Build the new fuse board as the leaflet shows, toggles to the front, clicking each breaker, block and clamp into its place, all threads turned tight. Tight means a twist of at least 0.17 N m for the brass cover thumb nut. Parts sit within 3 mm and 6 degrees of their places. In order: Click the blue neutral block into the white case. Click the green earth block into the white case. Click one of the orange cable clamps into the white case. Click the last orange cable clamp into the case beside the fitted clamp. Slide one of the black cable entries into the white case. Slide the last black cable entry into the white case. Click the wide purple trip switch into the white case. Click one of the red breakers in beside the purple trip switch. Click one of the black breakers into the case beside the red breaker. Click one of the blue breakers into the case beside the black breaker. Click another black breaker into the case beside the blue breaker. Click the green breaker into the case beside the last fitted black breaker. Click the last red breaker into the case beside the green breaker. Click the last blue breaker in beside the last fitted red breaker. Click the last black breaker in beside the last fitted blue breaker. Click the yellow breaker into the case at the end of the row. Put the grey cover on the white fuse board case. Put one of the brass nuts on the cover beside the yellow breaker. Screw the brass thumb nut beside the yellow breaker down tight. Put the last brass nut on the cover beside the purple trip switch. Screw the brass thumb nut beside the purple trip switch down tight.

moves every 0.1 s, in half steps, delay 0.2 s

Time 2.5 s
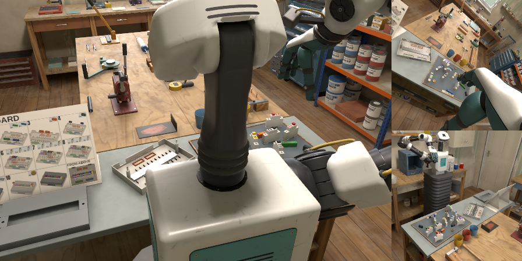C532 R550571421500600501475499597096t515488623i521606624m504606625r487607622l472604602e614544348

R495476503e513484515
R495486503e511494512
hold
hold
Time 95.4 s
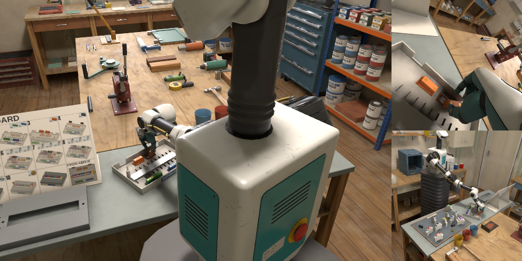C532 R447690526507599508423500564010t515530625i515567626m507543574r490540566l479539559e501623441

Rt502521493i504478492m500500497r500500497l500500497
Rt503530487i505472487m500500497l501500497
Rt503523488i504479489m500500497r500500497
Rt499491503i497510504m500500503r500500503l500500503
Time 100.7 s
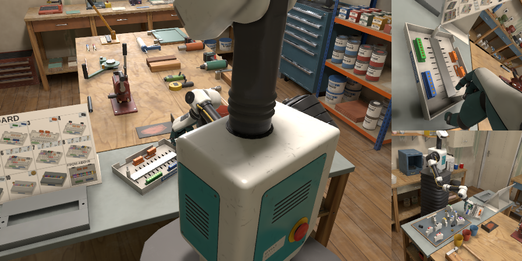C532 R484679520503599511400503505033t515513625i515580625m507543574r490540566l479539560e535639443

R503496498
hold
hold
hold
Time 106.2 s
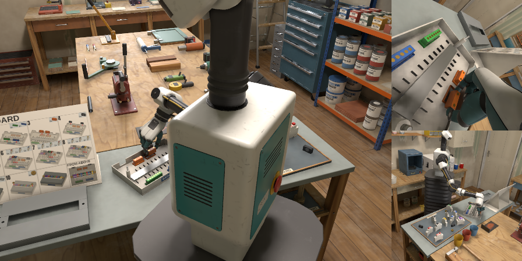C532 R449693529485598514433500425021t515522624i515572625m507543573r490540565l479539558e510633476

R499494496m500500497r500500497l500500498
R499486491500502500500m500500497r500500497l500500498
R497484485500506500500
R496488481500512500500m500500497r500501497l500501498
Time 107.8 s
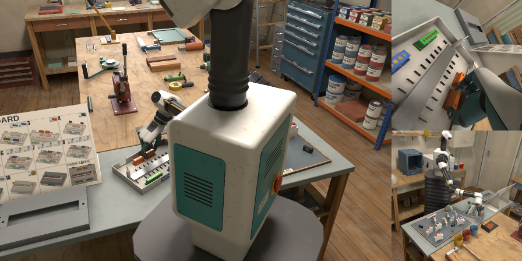C532 R447694526484598515429500429021t514523624i515572625m507545563r490542556l478542551e513637473

hold
R507520495
hold
hold
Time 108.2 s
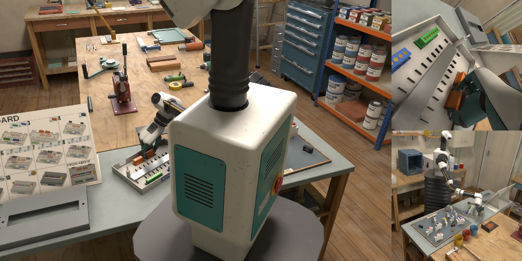C532 R447695526484597515429499429021t513522624i515571625m507545563r490542556l478542551e512637473

R505512497
R505504497
R504496495
R504490495
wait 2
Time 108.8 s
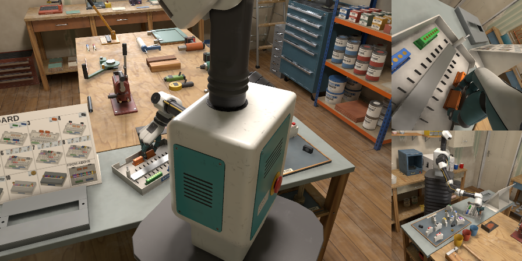C532 R447695526484598515429499429021t513522624i515571625m507545563r490542556l478542551e513637473

hold
hold
hold
R500496497506500508500
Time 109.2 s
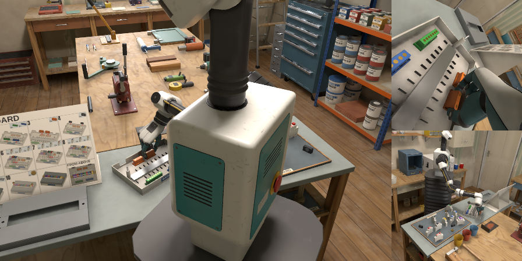C532 R448694526485598515429500429021t514522624i516571625m507545563r490542556l478542551e513637473

R502496499512498516500
R503496498518498522500t502524493r500501500
R502498496523498525500
R504502492526500526500
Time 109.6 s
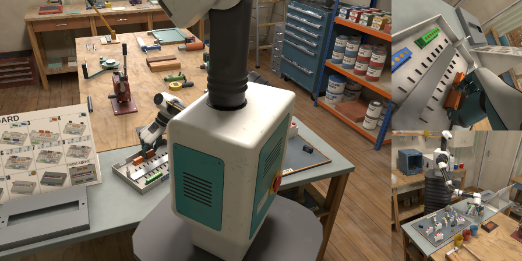C532 R447694526478596519430498429021t514522624i516571625m507545563r490542556l478542551e517638472

R506502491525500524500
R504500492514500517500
R501498494506500508500
hold
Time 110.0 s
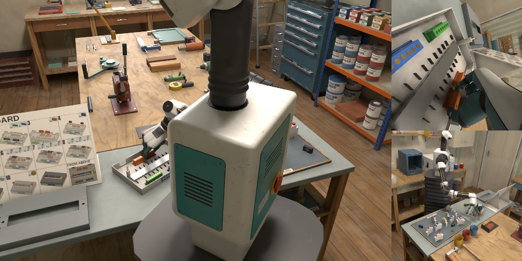C532 R448695526464587534430498429021t514523624i516571625m507545563r490543556l478542551e530642469

hold
hold
R499498498
hold
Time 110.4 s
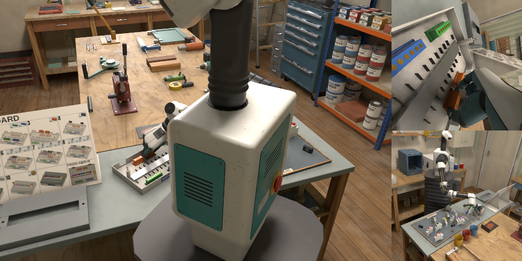C532 R448695526462586535430498429021t514523624i516571625m507545563r490543556l478542551e532643468

R499500498
R499502498
hold
hold
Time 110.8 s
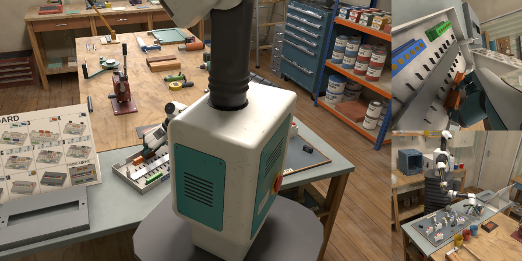C532 R448695526462586535430498429021t514523624i516571625m507545563r490543556l478542551e532643468

Rt502518496i502482496
R499498498t500506499i500494499
Rt500499500i500501500
Rt500497500i500503500
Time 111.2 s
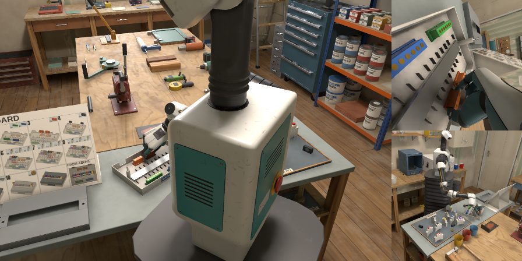C532 R448695526462586535430498429021t514523624i516572625m507545563r490543556l478542551e532643468

Rt500497500i500504500
R499496498499500498500
R497494500491500487500
R496490501481500477500t500499500i500504500
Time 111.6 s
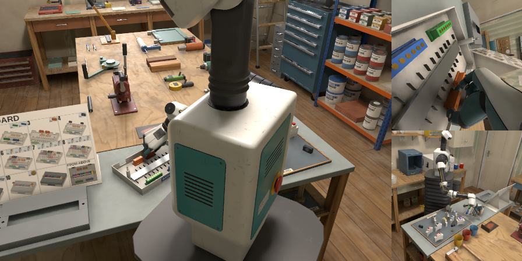C532 R448695526462586535430498429025t514519624i516573625m507545563r490543556l478542551e532643468

R493488500474500470500
R493488500472502468500
R494488502472502468500
R496490501475500471500i500502500
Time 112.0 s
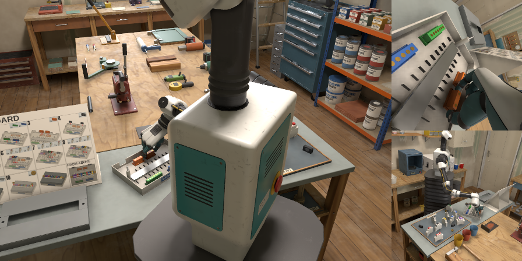C532 R448695526475594523430499429027t514518624i516576625m507545563r490543556l478542551e523641471

R497490500485500482500t500499500i500501500m500500501
R500492497494500492500t501499500i500499500m500499505r500500503l500499501
R502494496t501499500
Rm500499505r500500503l501498505
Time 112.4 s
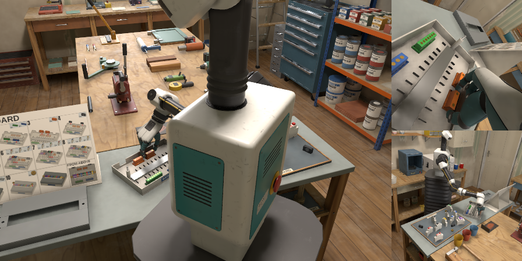C532 R447694526491599509429500429029t514518624i516577625m507545563r490543556l478542551e507633475

Rm500499505r500498505l500499504
Rt500505500i499496500m500500507r500497507l501498507
hold
Ri500496500
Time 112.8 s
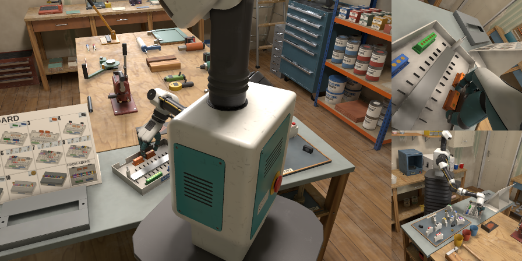C532 R448694526491599509430500429028t514517624i516576625m507543571r490541562l478540555e507633475

Rt500499500i501500500
Rt501508499i501491499m500500499r500500499l500501499
Rt502519496i502481496m500500497r500500497l500501498
Rt503526493i503474493l501500497
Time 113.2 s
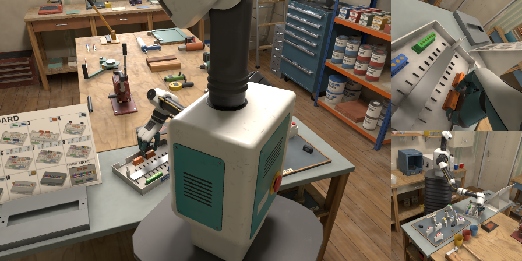C532 R447694526491599509430500429024t514520624i515574625m507544575r490540566l479539559e507633475

Rm500500497r500500497l501501497
Rt502527492i503474492m500500497r500500497
Rm500500497r500500497l500500498
Rm500500497r500500497l500500498
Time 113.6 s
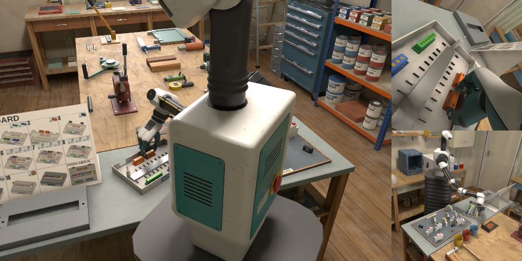C532 R447694526491599509430500429020t515523624i515571625m507544571r490540562l479540556e507633475

hold
R500502497t503527492m500500497r500501497l500501498
R500510497
R502520496m500500497l500501498
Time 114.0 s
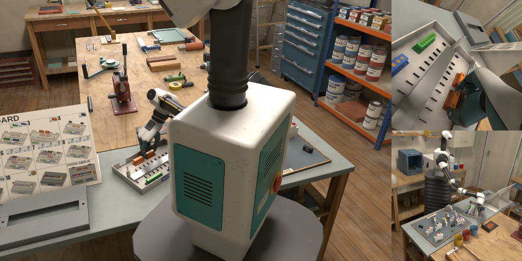C532 R447694526491599509430500429020t515523624i514571625m507544567r490540559l479540554e507633475

R503528498
R503530498m500501498r499501499l500501499
hold
hold
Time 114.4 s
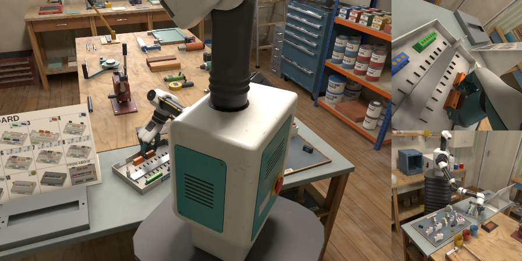C532 R447695526490599509430500429020t515523624i514572625m507544564r490541557l478541551e506632475

Rm500500499r500502499
hold
R502524496
R502516496
R502506496
R500498497
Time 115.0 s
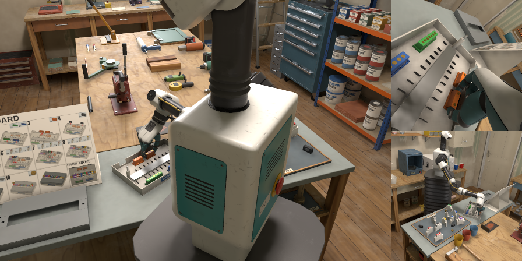C532 R447695526490599509430500429020t515524624i514572625m507545562r490543556l478542551e505632475

R500490497
R500490497
hold
hold
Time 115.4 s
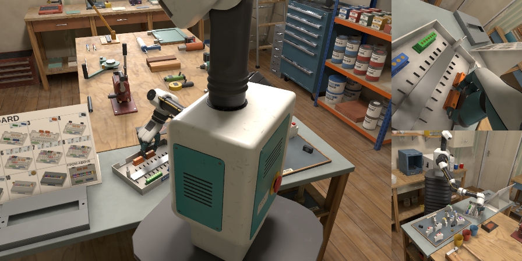C532 R447694526491599508430500429020t515523624i514572625m507545562r490543556l478542551e507633475

Rt501513497i502486497
R500494497t500501500i500500501
R500496497t500498500i500502500
Rt500496500i500504500
R500498497t500492500i500506499m500499503r500499502l500499501
R500496497i500506500m500499507r500497503l500500503
R502486496t501496500i501502500m500499508r500498506l500499503
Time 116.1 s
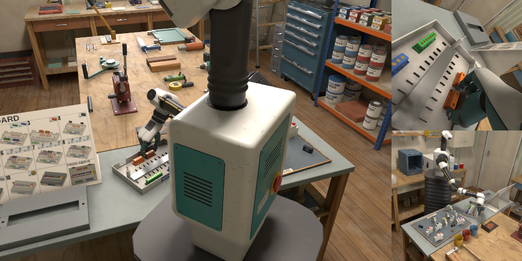C532 R448694526491599509430500429024t515521624i514575625m507545562r490543556l478542551e507633475

R501472494t500499500m499500506r500499504l501498506
R502454496m499500505
R500438497r500500502l500500503
R500426497m500500502r500500502l500500502
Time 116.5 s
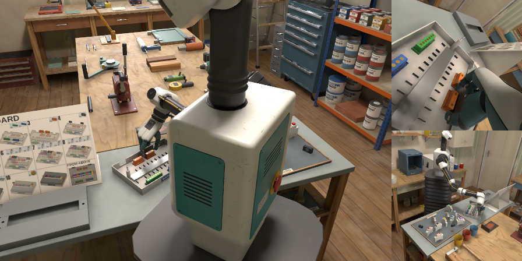C532 R447692526491599509430500429032t515514624i515579625m507543571r490540561l478540555e508633475

R500426497r500500502
R502438496r500500502
R502454496r500500502
R500476497r500500502
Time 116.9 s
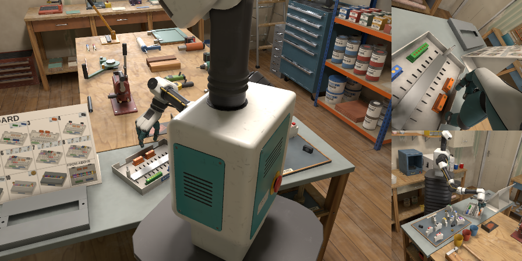C532 R447679526491599509430500429032t515514624i515579625m506543574r490540564l478539559e511633477

hold
R500496497
hold
hold
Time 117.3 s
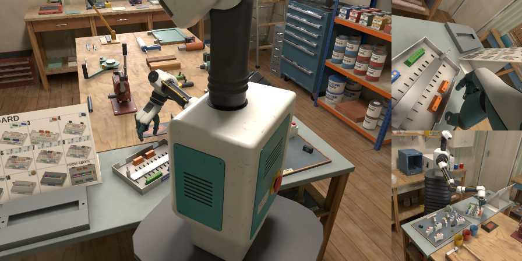C532 R448674526491599509430500429032t515514624i515579625m506543574r490540566l478539559e512632478

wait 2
B496497495
B489493485
B481488474
B475484466
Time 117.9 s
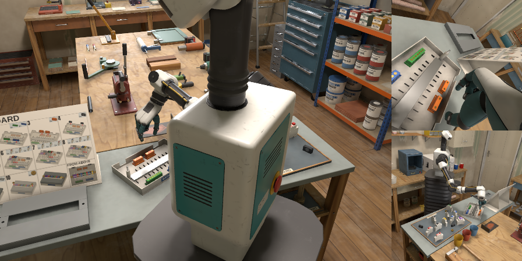C532 R448674527492599509429500429032t515514624i515579625m506544574r490540566l478539559e514632478

B469480459
B465478453
B463478450
B463478451
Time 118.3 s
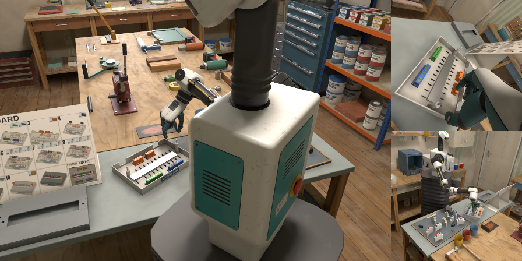C532 R477674531492599510423500437032t515514624i515579625m506544574r490540566l478539559e537632476

B464478452
B468480457
B473483463
B480487472
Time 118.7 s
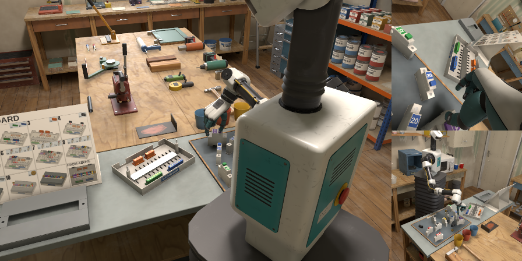C532 R519674533494599511414500449032t515514624i515579625m506544574r490540566l478539559e569632470

B487491481
B494496492
hold
hold
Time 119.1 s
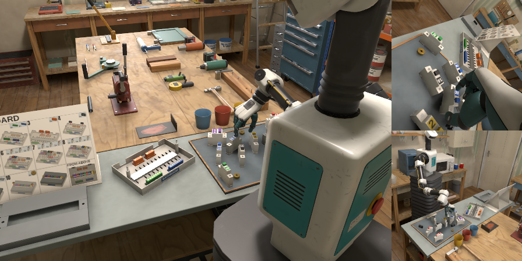C532 R545674531494599511410500457032t515514624i515579625m506544574r490540566l478539559e589632463

hold
hold
hold
hold
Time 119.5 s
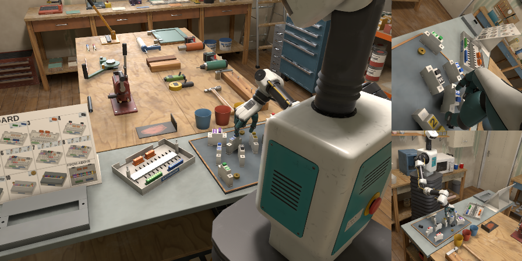C532 R544674531495599511410500457032t515514624i515579625m506544574r490540566l478539559e589632463

hold
hold
R508496497500512500500t500505500i500495500
R519496496500524500500t500502500i500496500
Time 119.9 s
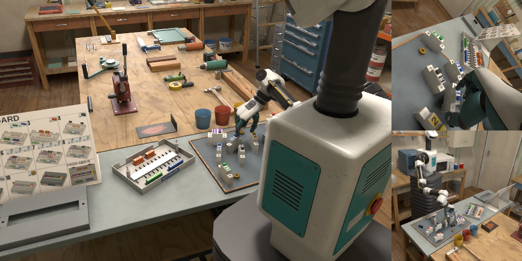C532 R545674531495599511410500457032t515514624i515579625m506544574r490540566l478539559e589632463

R538496495499542498500t501512499i501489499m500500499r500500499l501500499
R547494496497556500500t500504500i500496500m500500501r500499500l501500500
R554494496497566500500t500503500i500496500m500500501r500500501
R554496496498568501500t499502500i499497500r500500501
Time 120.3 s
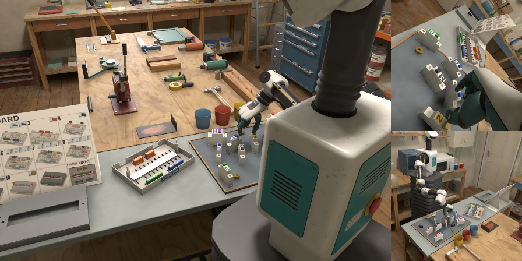C532 R548674531497599511404500472025t515519624i515574625m506543574r490540566l479539559e597633461

R554496496498568501500t500503500
R555496498498570501500t500504500i500497500
R555494498497572502500t501511498i502489498m500500499r500500499
R557496497497572502500t502525492i504474491m500500497r500500497l500500498
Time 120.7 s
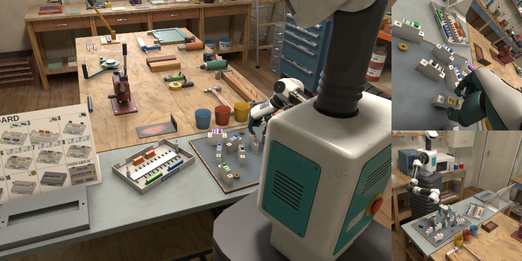C532 R560674531502600510401500517017t515524624i515569625m506543574r490540566l479539559e616633453

R557496497497572502500t500504499i500496499m500500499r500500499l500499500
R555496498498570501500t499490503i498511503m500500501r500500501l500500501
R553494499500570503500
R554494501500570503500i499508502
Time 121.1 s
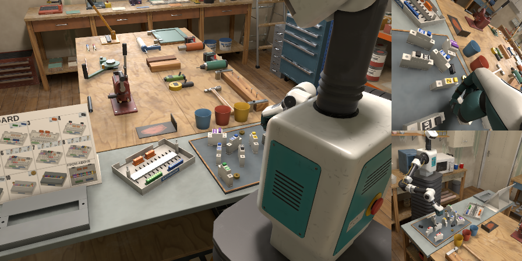C532 R571673530505600506421500561000t516540620i517552621m506543572r490540564l479539558e632626447

R556496500498572504500
R556496500498572504500
R558496498500572503500
R558496498500572503500
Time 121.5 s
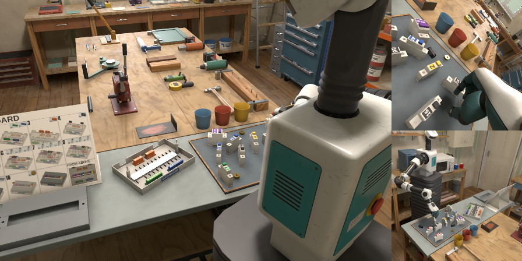C532 R583673530505600502458500591014t515526625i515567625m506543574r490540566l479539560e640618443

R557496497500572503500
R558496498500572503500
R558496498501572502500
R558496498501570502500
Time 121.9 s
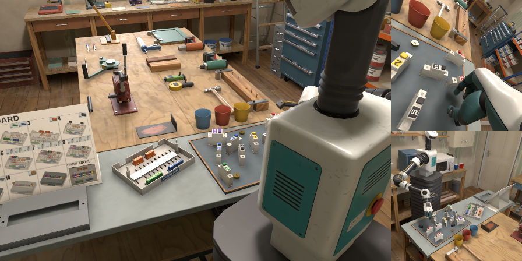C532 R594673530503600500506500600014t515526625i515567625m506543574r490540566l479539560e643615443

R554496496500568503500
R549496497500562503500
R538498498500550500500
R526498499500534500500
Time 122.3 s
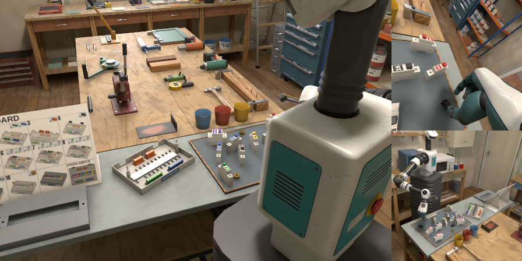C532 R606672530500600500551500586014t515526625i515567625m506543574r490540566l479539560e641618443

R510498497500518500500
R503496498
hold
hold
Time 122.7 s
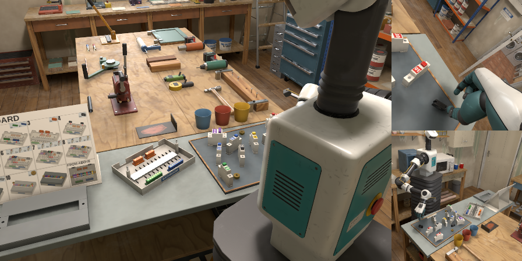C532 R612672530499600500572500570014t515526625i515567625m506543574r490540566l479539560e638622443

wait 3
R497498500
hold
R497498500
hold
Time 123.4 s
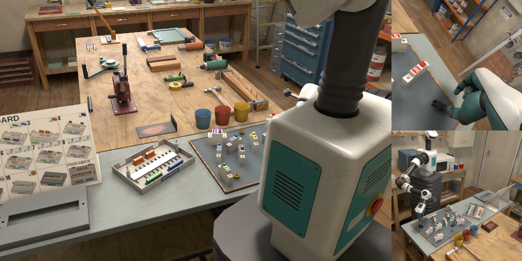C532 R612672530500600500572500570014t515526625i515567625m506543574r490540566l479539560e638622443

hold
R500510500
R502528499
R503550498
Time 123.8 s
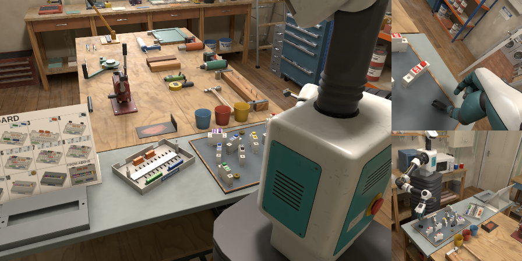C532 R612673530500600500572500570014t515526625i515567625m506543574r490540566l479539560e637623443

R500562497
R499566498
R497562500
R499550498
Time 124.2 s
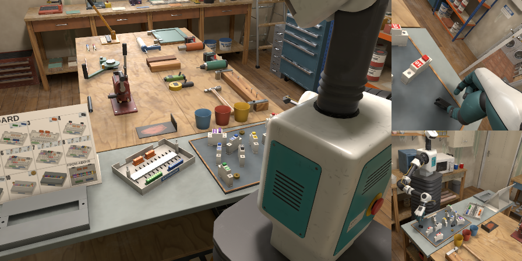C532 R612682530500600500572501570014t515526625i515567625m506543574r490540566l479539560e633631440

R498534497
R498516497
hold
hold
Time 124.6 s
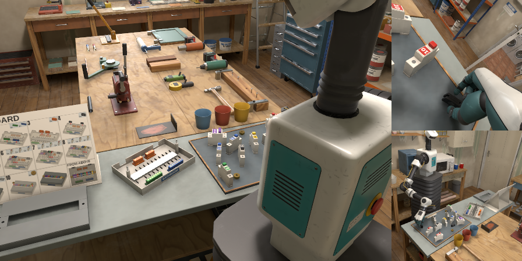C532 R612692530500600500572501570014t515526625i515567625m506543574r490540566l479539560e626638437

hold
hold
R500496500
hold
R500496500
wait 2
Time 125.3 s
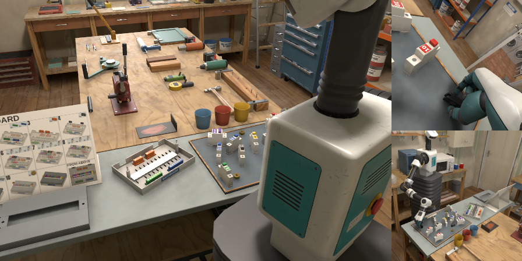C532 R612693530500600500572500570014t515526625i515567625m506543574r490540566l479539560e626639437

R499496498
hold
Rt500507500i500495500
hold
Rt500506500i500495500
Rt500505500i500495500
Rt500505500i500495500
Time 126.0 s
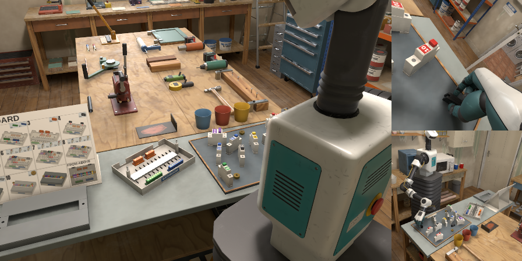C532 R612693530500600500572500570006t515532625i515563626m506543574r490540566l479539560e626638437

Rt500506500i501494500
Rt501505498i501495498r500500499
Rt501510496i502489496m500500497r500500497l500500497
Rt501515494i502485494
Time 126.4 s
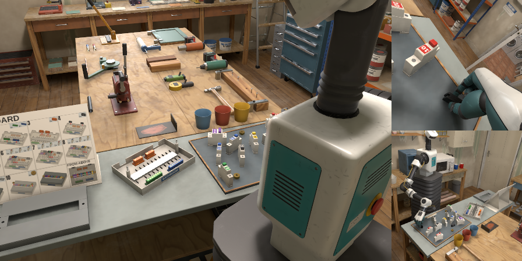C532 R612693530500600500572500570002t515534625i516560627m506543574r490540566l479539560e626638437

Ri502486495m500500497r500500497
R499488498m500500497r500500497l501501498
R499474498t502515495i503485495m500500497r500500497l501501498
R499452498m500500497r500500497l501501498
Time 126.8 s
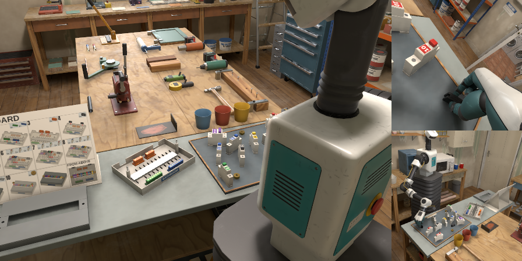C532 R612693530500600500572500570001t515535624i516559626m506544571r490540563l479539557e626638437

R497432500m500500497r500500497l500500498
R497420500
R499416498m500500497r500501498l500500498
R499426498
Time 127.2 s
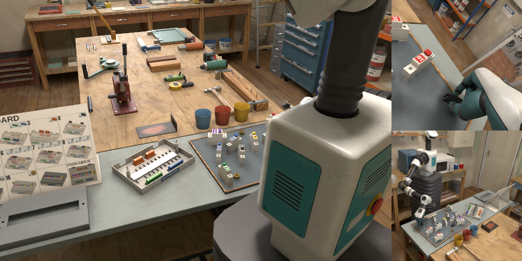C532 R612683530500600500572500570001t515535624i517559626m506544567r490540559l479540554e631633439

R497444500m500500497r500501498l500501498
R496466498
hold
R499494498t503515495m500501499r499502499
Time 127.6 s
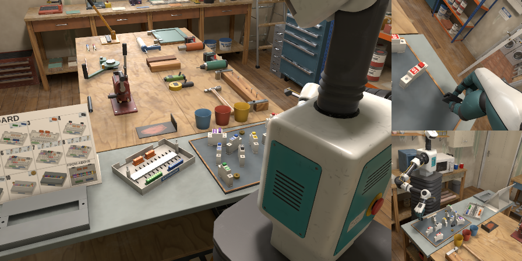C532 R612671530500600500572500570001t515535624i517559626m506544564r490541557l478541552e639620444

hold
hold
B501502504
B504507516
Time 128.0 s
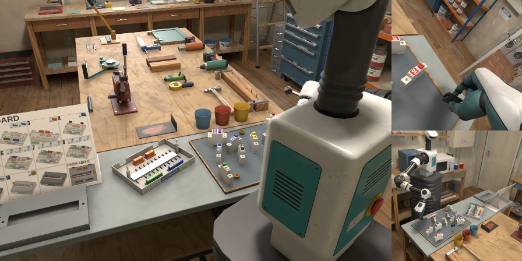C532 R612670530500600500572500570002t515535624i517559626m506545563r490543556l478541551e640617444

B508515533
B511523548
B513528559
B514530565
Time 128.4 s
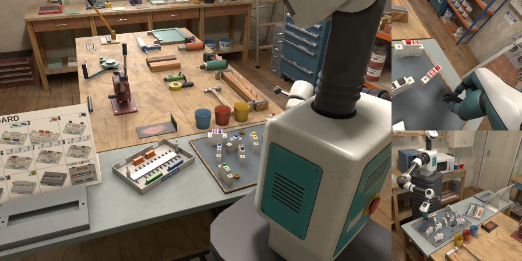C532 R598670533499600500567501574002t515535624i517559626m506545562r490543556l478541551e633617448

B514531566
B513528560
B511524551
B508517537
